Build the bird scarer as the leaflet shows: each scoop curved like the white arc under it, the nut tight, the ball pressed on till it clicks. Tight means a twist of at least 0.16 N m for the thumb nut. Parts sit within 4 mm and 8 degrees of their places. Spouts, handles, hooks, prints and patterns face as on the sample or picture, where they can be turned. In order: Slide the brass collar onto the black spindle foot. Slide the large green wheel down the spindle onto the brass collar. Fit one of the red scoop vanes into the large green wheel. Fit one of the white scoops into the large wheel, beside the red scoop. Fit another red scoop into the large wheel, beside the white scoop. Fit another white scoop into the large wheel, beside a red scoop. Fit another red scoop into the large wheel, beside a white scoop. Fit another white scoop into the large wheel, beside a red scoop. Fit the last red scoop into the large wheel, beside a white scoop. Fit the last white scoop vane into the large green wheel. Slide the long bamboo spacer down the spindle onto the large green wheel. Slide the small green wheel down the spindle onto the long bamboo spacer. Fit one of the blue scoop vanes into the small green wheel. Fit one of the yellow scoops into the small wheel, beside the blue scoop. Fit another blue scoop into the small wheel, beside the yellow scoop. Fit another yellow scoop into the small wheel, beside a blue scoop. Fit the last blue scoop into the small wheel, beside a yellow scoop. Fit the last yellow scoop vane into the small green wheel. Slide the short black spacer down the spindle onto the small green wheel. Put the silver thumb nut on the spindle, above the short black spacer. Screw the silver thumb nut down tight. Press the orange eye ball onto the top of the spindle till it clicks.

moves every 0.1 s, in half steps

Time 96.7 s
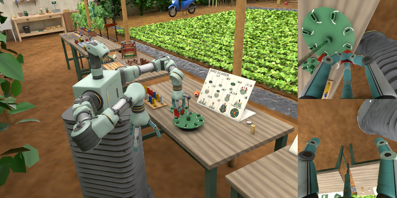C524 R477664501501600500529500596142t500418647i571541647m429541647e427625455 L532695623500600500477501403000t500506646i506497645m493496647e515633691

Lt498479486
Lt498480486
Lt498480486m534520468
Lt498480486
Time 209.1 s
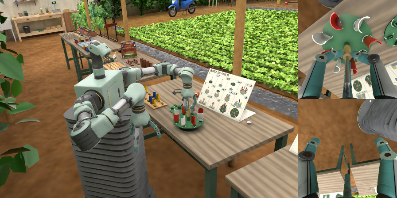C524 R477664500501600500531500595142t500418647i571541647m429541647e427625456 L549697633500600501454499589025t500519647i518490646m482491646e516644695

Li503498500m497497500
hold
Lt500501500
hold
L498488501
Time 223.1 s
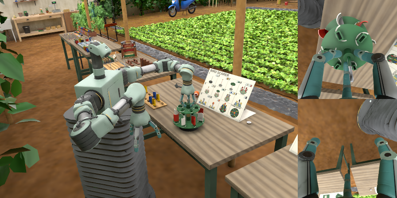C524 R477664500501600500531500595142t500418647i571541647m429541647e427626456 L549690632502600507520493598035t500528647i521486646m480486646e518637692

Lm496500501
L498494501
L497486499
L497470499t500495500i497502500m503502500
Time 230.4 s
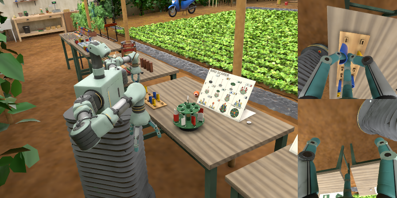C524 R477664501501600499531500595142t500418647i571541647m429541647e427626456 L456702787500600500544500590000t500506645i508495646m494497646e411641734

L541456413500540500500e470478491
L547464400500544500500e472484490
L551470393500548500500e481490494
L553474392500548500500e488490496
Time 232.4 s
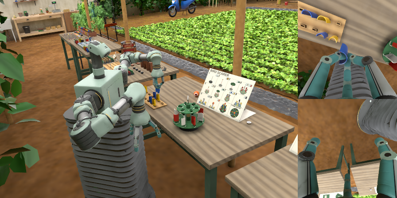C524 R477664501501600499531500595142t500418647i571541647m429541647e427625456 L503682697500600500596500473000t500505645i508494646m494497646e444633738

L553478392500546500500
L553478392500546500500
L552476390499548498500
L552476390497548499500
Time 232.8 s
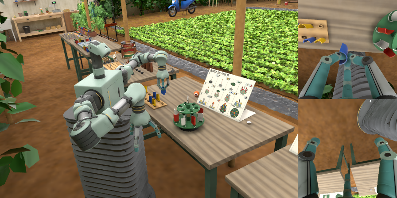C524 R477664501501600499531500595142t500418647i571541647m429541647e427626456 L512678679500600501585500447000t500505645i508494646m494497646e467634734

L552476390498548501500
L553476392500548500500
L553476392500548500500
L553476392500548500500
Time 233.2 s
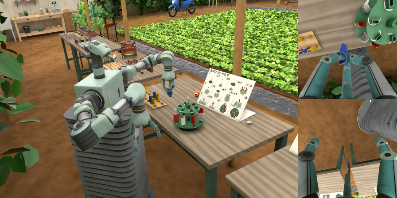C524 R477664501501600499531500595142t500418647i571541647m429541647e427625456 L522675660500600501567501426000t500505645i508494646m494497646e490636722

L553478392500548500500
L551478393499546498500
L548484402499542498500
L542490415499536498500t501482489i476512483
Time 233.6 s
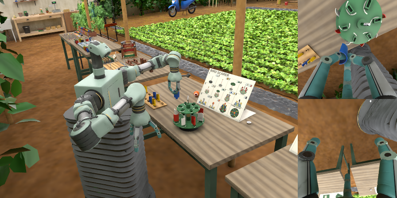C524 R477664500501600499531500595142t500418647i571541647m429541647e427625456 L531672643500600501545501411000t500505645i508494646m494497646e507634707

L530500438500526500500
L517508461
L507508483498506501500
L501504496
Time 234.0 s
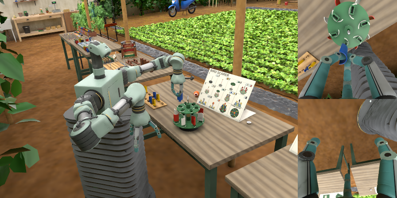C524 R477664500501600500531500595142t500418647i571541647m429541647e427625456 L534673636499600501537501407000t500505645i508494646m494496646e513634700

hold
L498498501499500498500
hold
hold
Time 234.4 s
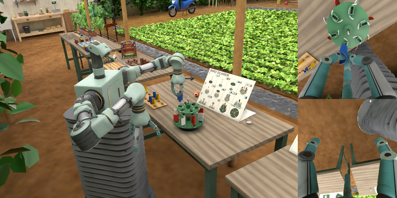C524 R477664500501600500531500595142t500418647i571541647m429541647e427625456 L534673636500600500537500407000t500505645i508494646m494496646e513634700

hold
hold
L497506503499506498500t501483489
L495516504499510498500t501483489
L495530504497514497500t501482489
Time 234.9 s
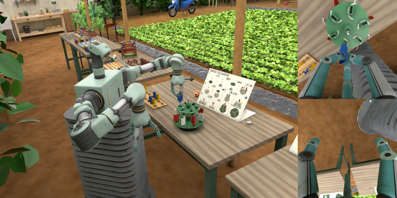C524 R477664500501600500531500595142t500418647i571541647m429541647e427625456 L534675636501600500534500406000t500505645i508494646m494496646e513635700

L497536503497512499500t501482488
L496538501t501482488
L498534501499504498500t501483489
L498530501t501483489
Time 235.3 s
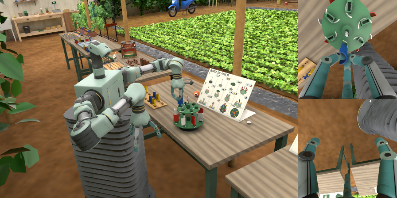C524 R477664500501600500531500595142t500418647i571541647m429541647e427625456 L534681636502600499529499404000t500505645i508494646m494496646e512639702

L498528501t501483489
L498526501t501483488
L498528501t501482488
Lt501483489
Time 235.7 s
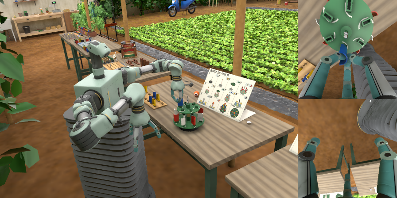C524 R477664500501600500531500595142t500418647i571541647m429541647e427625456 L533684636502600499529498404000t500505645i507493645m494496646e512641702

L499516503t501483489i477513484
Li478516483
L501514502501500502500
hold
L501512502
L501508504
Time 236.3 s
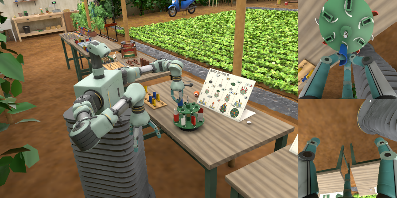C524 R477664500501600500531500595142t500418647i571541647m429541647e427626456 L533684636502600499529498404000t500505645i507494645m493497646e512641702

L501502504
L501496502
L501490502t500487492i482512488m518510487
Lt500495498i493504497m507504497
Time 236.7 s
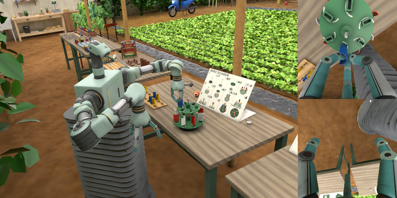C524 R477664500501600500531500595142t500418647i571541647m429541647e427626456 L534684636502600499529499404000t500505645i507494646m493497646e512640702

Lt500501500i500499500m499500500
Lt500502500i501499500m498499500
Lt500503499i502499499m498498499
Lt500503499i503498499m497498499
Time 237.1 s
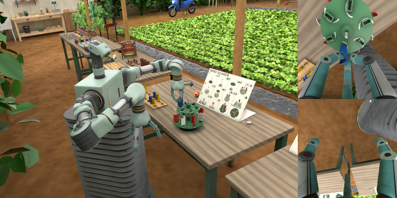C524 R477664500501600500531500595142t500418647i571541647m429541647e427625456 L534683636502600499529499404004t500508646i510493646m491496646e512640702

Lt500506500i505498499m496497500
Lt500506501i505499501m496497501
Li502500501m497498501
hold
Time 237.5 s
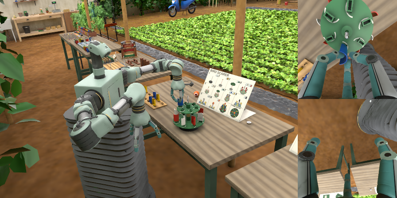C524 R477664500501600500531500595142t500418647i571541647m429541647e427625456 L534683636502600499529499404015t500515646i514491646m487493646e512640702

L498496501
L498486501t500501500
L496474501
L496454506
L492440515500498500500t500502500i502499500m498499500
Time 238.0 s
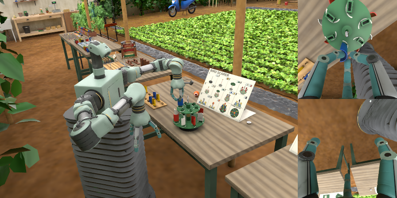C524 R477664500501600500531500595142t500418647i571541647m429541647e427625456 L534680636502600499529499404016t500516646i514492646m487492646e512638702

L486438534500490500500
L478448554500480500500m498499500
L469466578500468500500i501500500
L463482592500460500500
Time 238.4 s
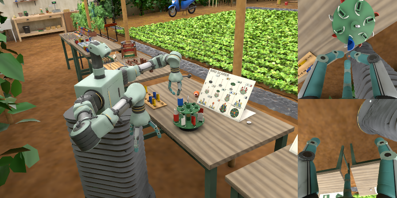C524 R477664500501600500531500595142t500418647i571541647m429541647e427625456 L531671644502600499538498407019t500517646i515491646m485491646e507634708

L460498602499454503500
L460508602499452503500
L460516602499452503500
L459520600500452500500
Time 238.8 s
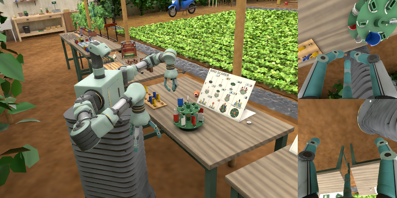C524 R477664501501600500531500595142t500418647i571541647m429541647e427626456 L524672661501600499561498421020t500517646i516491646m485491646e492635721

L459520600500452500500
L459520600500452500500
L460520602501452502500
L460520602501452502500
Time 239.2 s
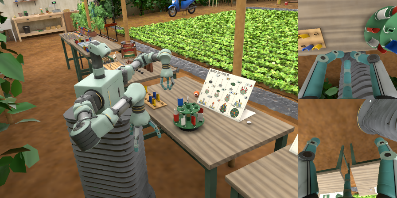C524 R477664501501600500531500595142t500418647i571541647m429541647e427626456 L518676678501600499581498441020t500517646i516491646m485491646e474635731

L459520600501452502500
L461518599500452500500e397494527
L461518599500452500500e400500522
L460520602500452500500
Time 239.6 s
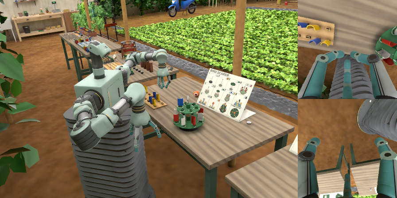C524 R477664501501600500531500595142t500418647i571541647m429541647e427626456 L511679695501600499594499466020t500517646i516491646m485491646e455633737

L460520602502452499500
L459520600503452501500
L459520600501452502500
L461520599500452500500
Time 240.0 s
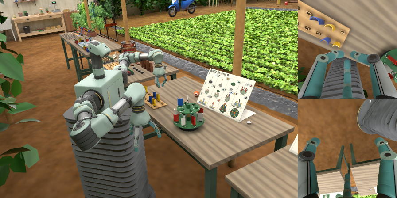C524 R477664501501600499531500595142t500418647i571541647m429541647e427626456 L505683712501600499600499494020t500517646i516491646m485491646e439633738

L459520600500452500500e436510498
L459518600502452499500
L459518600502452499500
L459520600500452500500
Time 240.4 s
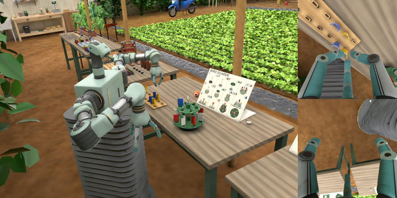C524 R477664501501600499531500595142t500418647i571541647m429541647e427626456 L498687729501600499597499522020t500517646i516491646m485491646e428634738

L461520601500452500500
L461520599501452502500
L461518599503452501500e473512496
L459520600503452501500
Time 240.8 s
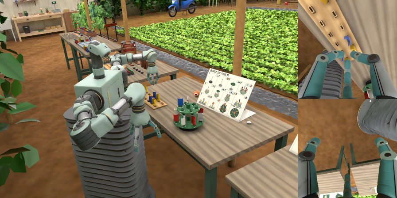C524 R477664501501600499531500595142t500418647i571541647m429541647e427626456 L492691746500600499587500549020t500517646i516491646m485491646e422635737

L459520600502452499500
L459520600500452500500
L461518599500452500500
L461518599500452500500e511512501
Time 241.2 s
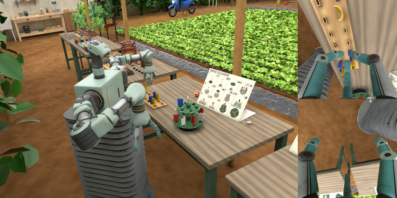C524 R477664501501600499531500595142t500418647i571541647m429541647e427626456 L485695763500600499570500571020t500517646i516491646m485491646e420637736

L460524597503452501500e516516503
L462530595503452501500e520522502
L465538585503458501500e527526504
L471544571502466499500
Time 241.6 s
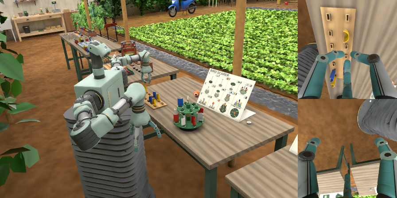C524 R477664501501600499531500595142t500418647i571541647m429541647e427626456 L479700780500600499548501588020t500517646i516491646m485491646e423640737

L481542546502478499500
L489536525
L494520508
hold
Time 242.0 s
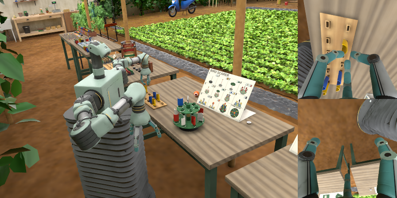C524 R477664501501600499531500595142t500418647i571541647m429541647e427626456 L477707786500600500539500592020t500517646i516491646m485491646e426644737

hold
hold
hold
L497506499
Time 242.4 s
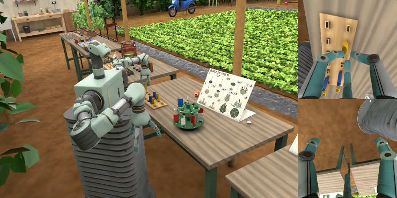C524 R477664501501600499531500595142t500418647i571541647m429541647e427626456 L477707786500600500539500592020t500517646i516491646m485491646e426644737

L495516497
L495530497
L495538497t500497500i497502500m503502500
L497538499t500496500i496502500m504502500
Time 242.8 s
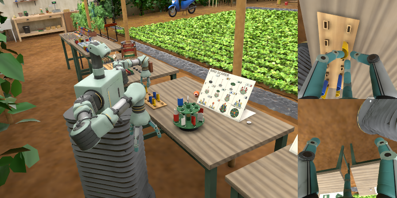C524 R477664501501600499531500595142t500418647i571541647m429541647e427626456 L476713786500600500539500592017t500516646i515492646m486492646e426646737

L497530499i496502500
L499516498t500496500i496502500m504502500
L499506498t500496500i496502500m504502500
Li496502500m504502500
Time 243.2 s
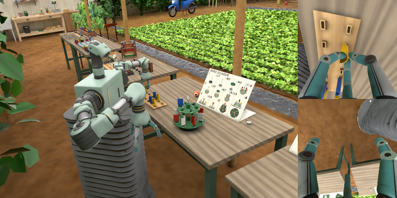C524 R477664501501600499531500595142t500418647i571541647m429541647e427626456 L476716786500600500539500592007t500511646i510494647m490494647e426649737

Lt500496500i496503500m504503500
Lt500496501i496503500m504503500
Lt500498499i496503498m504502498
Lt500491494i486508490m514507491
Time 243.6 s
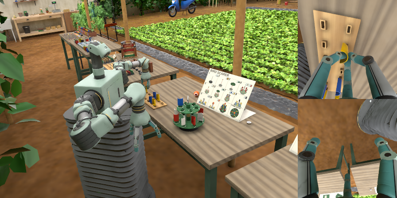C524 R477664501501600499531500595142t500418647i571541647m429541647e427626456 L476716786500600500539500592003t500510647i509495647m492496647e426649737

Lt500484489i477513482m522511483
Lt500482488i475514480m523512481
Lm522511483
Lt500484490
Lm522510484
L497494497
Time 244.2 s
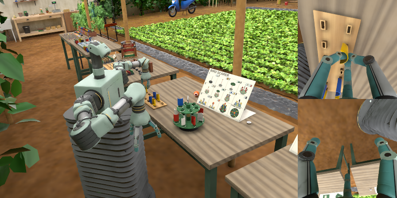C524 R477664501501600499531500595142t500418647i571541647m429541647e427626456 L476716786500600500539500592000t500507645i508496646m494498645e426649737

hold
hold
hold
L497486499
